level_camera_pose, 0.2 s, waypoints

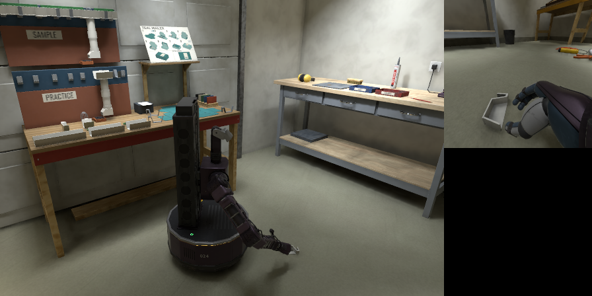R 399 1220 1449, 14 77 63, 98 0 -22, 31, tips 13 18 104, 20 61 105, 5 61 105, -8 34 55, -18 33 50. Base. Camera 1301, 0 36 93, 100 -1 0
R600805612514577563598500478031t500500500i500500500m500500500r500500500l500500500 B500500500

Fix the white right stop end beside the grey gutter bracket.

R600806612514577563598500478031l500500499
